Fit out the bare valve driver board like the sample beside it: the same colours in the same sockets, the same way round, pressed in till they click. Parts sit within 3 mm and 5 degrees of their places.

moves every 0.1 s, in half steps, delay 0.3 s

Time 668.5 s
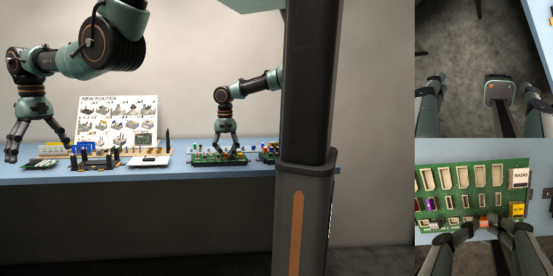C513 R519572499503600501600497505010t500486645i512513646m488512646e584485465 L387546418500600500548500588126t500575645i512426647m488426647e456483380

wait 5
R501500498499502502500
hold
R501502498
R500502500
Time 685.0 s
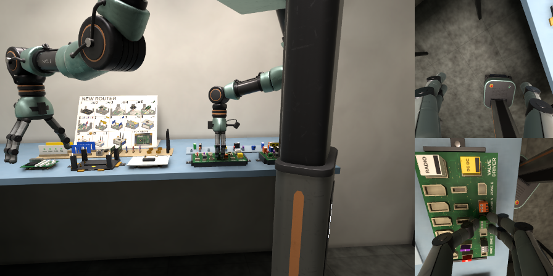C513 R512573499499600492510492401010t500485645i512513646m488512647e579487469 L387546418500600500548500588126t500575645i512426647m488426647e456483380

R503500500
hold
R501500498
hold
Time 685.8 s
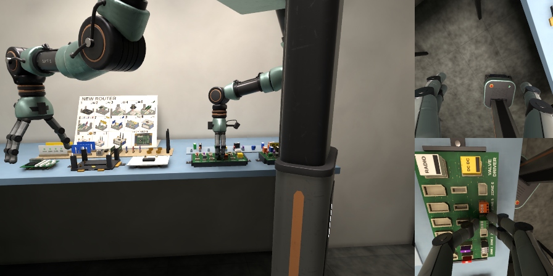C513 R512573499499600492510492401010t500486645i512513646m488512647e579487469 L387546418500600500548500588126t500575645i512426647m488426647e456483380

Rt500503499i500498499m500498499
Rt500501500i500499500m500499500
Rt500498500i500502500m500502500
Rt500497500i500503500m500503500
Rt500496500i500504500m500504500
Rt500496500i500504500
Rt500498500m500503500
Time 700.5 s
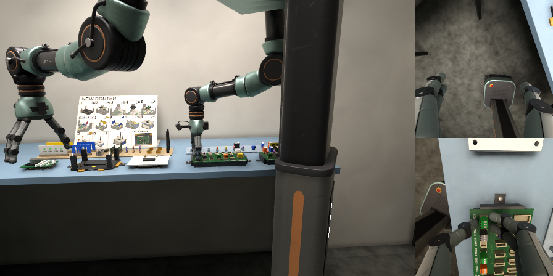C513 R490573498500600504488496599021t500481646i512518647m488519647e558493458 L387546418500600500548500588126t500575645i512426647m488426647e456484380

R503484500
R502480501496500499500
R501480506
R499484514497500500500
R500492520
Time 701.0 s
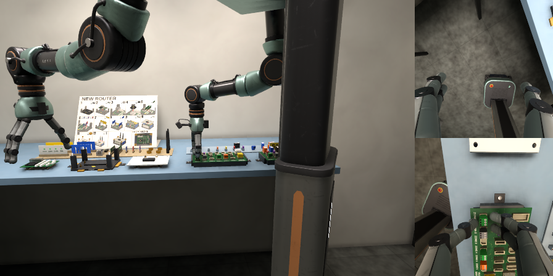C513 R490570498500600502488498599021t500481646i512519647m488519647e558493459 L387546418500600500548500588126t500575645i512426647m488426647e456484380

R500498523
R498502519
R500504510
R503508502
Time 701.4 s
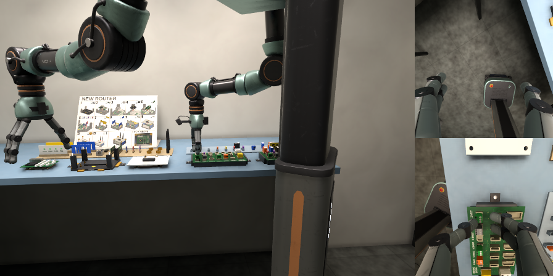C513 R490568501500600501488499599021t500481646i512519647m488519647e558493463 L387546418500600500548500588126t500575645i512426647m488426647e456484380

R506516499
R507522498
R510530497
R511534498t500497502
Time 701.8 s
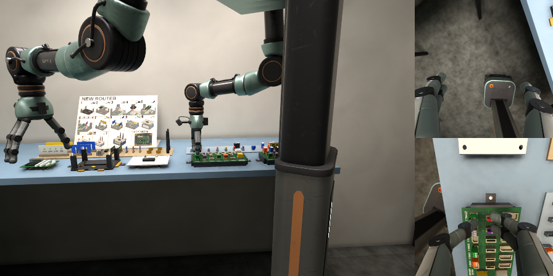C513 R490570503500600501489499599020t500482645i512519647m488519647e558493465 L387546418500600500548500588126t500575645i512426647m488426647e456483380

R510534500
R510534503t500493505
R511534508t500491506
R510530510t500490507
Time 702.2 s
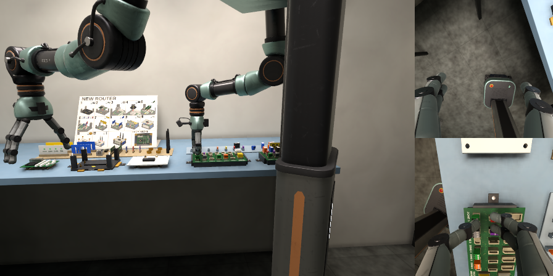C513 R490571501499600500488500599016t500486642i512519647m488519647e558493465 L387546417500600500548500588126t500575645i512426647m488426647e456483380

R508528509t500488507
R508522506t500488507
R504512505t500488506
R502506504503500500500t500488506
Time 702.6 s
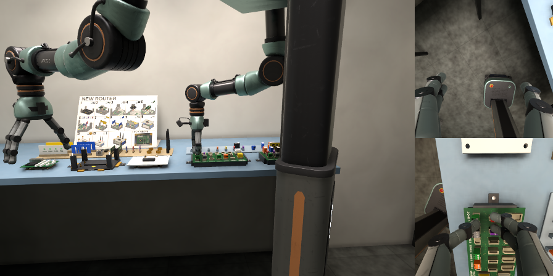C513 R490570502499600500488500599017t500485643i512519647m488519647e558493465 L387546417500600500548500588126t500575645i512426647m488426647e456483380

Rt500489504
hold
Rt500492502
hold
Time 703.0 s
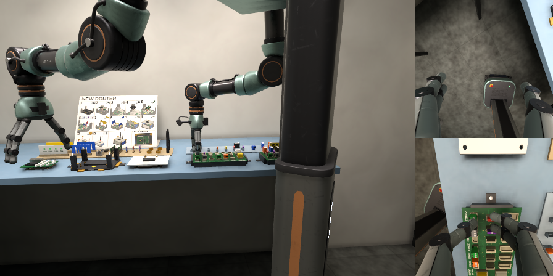C513 R490569503500600500488500599023t500479647i512519647m488519647e558493466 L387546418500600500548500587126t500575645i512426647m488426647e456483380

R504504495
R504488495t500493502
R505478504502496501500t500504499i500499499m500498499
R503478520502488501500t500513496i500496499m500496499
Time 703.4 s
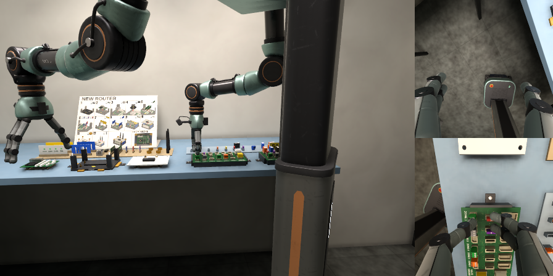C513 R490569503499600500488500599023t500479647i512519647m488519647e558493465 L387546418500600500548500588126t500575645i512426647m488426647e456484380

R507486550500472503500t500518494i500494498m500493498
R508494589501454506500t500506498i500496500m500496500
R508498619501438508500t500501499i500500501m500499500
R507498633503430510500t500503500i500498500m500498500
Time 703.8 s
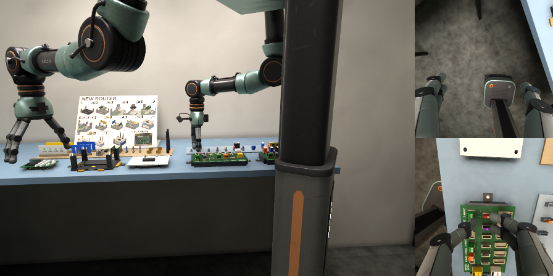C513 R490566508499600501478499598013t500485645i512516646m488516646e560493470 L387546418500600500548500588126t500575645i512426647m488426647e456484380

R507506633503428510500t500499500i500501500m500501500
R507520623504432511500t500503499i500497499m500497499
R507526593504448508500t500497502i500499501m500500501
R506524558504468505500
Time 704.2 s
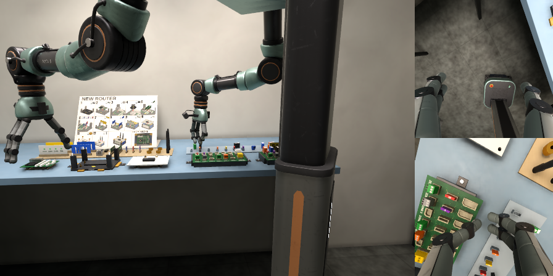C513 R491566534492600499436496577008t500489644i512514646m488513646e560488492 L387546418500600500548500588126t500575645i512426647m488426647e456484380

R502516524503486502500
Rt500499500
R501500498
hold
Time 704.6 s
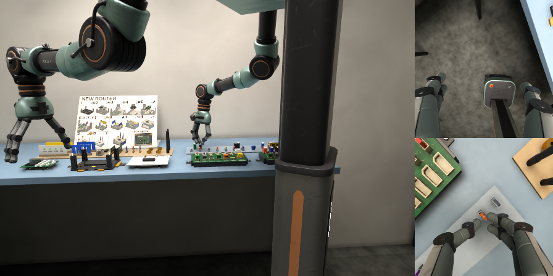C513 R492572549488599499419491558010t500486646i512513647m488513647e555485501 L387546418500600500548500588126t500575645i512426647m488426647e456484380

hold
hold
hold
hold
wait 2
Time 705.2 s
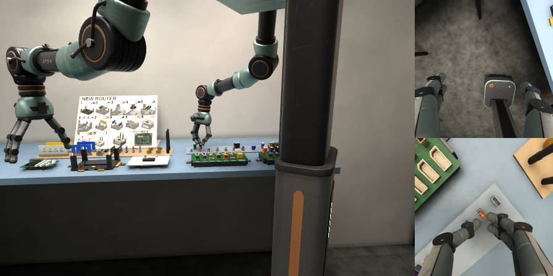C513 R492572549488599499419491558010t500486645i512513647m488513647e555485500 L387546418500600500548500588126t500575645i512426647m488426647e456484380

hold
hold
R500498497
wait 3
R502500497
R502504497500502500500
R502510497
R501514498500502500500
R501516498500502500500
R501516498t500504500i500495500m500495500
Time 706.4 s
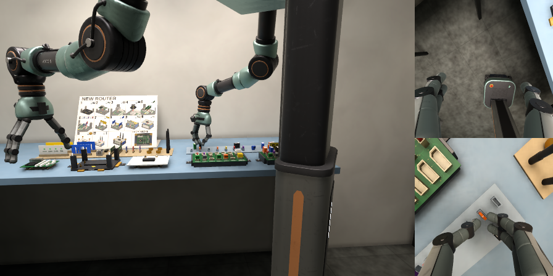C513 R492573548489599499419491558010t500486645i512513647m488513647e555485500 L387546418500600500548500588126t500575645i512426647m488426647e456484380

R501512498t500505500i500494500m500494500
hold
R501500498t500505500i500494500m500494500
Rt500501500i500498500m500499500
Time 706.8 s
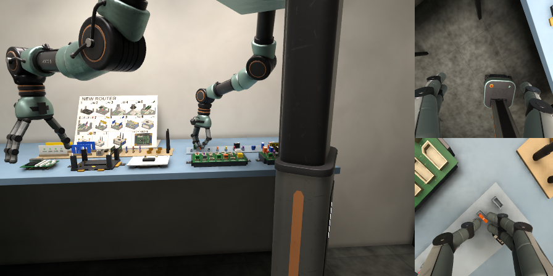C513 R492576548489599499420491559007t500488645i512511647m488512647e552486500 L387546418500600500548500588126t500575645i512426647m488426647e456484380

Rt500504498i500496498m500497498
Rt500507496i500493496m500495497
Rt500510495i500491495m500493496
Rt500508497i500493497m500495498
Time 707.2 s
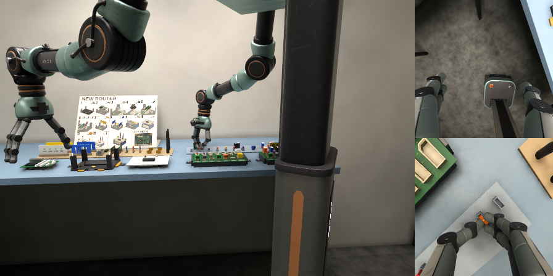C513 R492577548489599499420491559000t500491646i512507648m488507647e552486500 L387546418500600500548500588126t500575645i512426647m488426647e456484380

Rt500506498i500495498
R500492497
R500486497t500506497
R500476497t500504498i500495498m500499500
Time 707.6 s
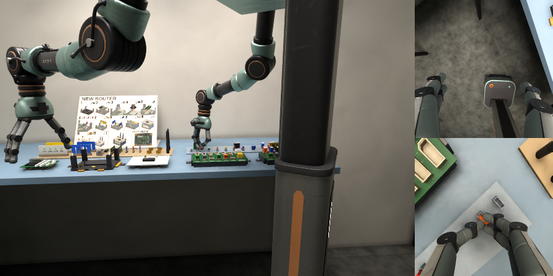C513 R492577549489599499420491559000t500492645i512506646m488505646e552486500 L387546418500600500548500588126t500575645i512426647m488426647e456484380

R504468495t500503498i500496498
R506450492t500503499
R511438483i500495498
R522452461
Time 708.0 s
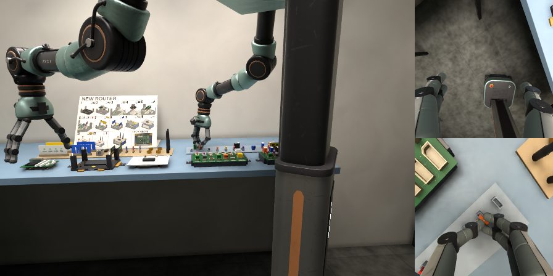C513 R492574548488599499420491559000t500493645i512507647m488503645e555485500 L387546418500600500548500588126t500575645i512426647m488426647e456484380

R535474434500502500500t500505498i500494498m500498499
R548492411500504500500t500506497i500493497
R555498398m500497499
R558502391500502500500t500507497i500492497
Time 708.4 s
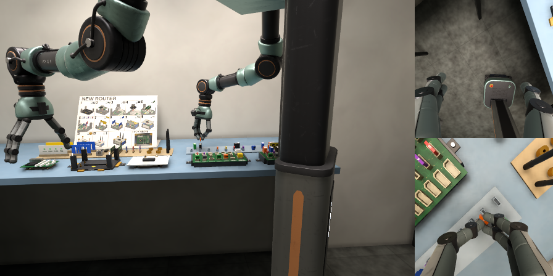C513 R495564543489599499420491559000t500492645i512507647m488503645e566484498 L387546418500600500548500588126t500575645i512426647m488426647e456484380

R556502394500504500500
R547510408
R536520429m500497499
R520522457t500507497
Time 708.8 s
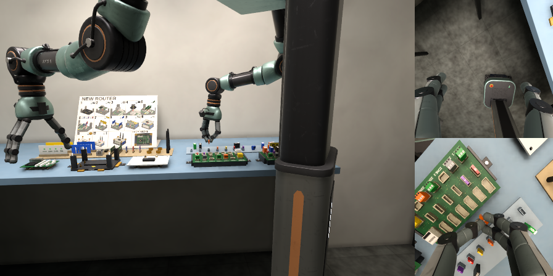C513 R506564522489599500421491561000t500493645i512507647m488502645e583483485 L387546418500600500548500588126t500575645i512426647m488426647e456484380

R509518482i500491497
R504512495i500491496m500497498
Rt500508496
Ri500491496m500496498
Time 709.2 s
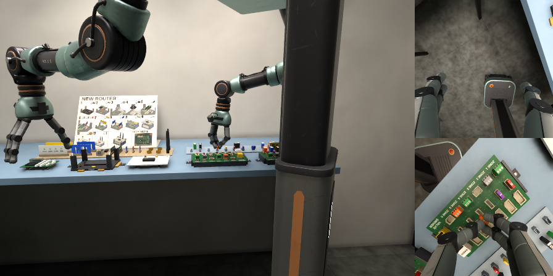C513 R512568510488599500422491562000t500493645i512507647m488502645e587483477 L387546418500600500548500588126t500575645i512426647m488426647e456483380

hold
hold
Rt500509496i500490496
hold
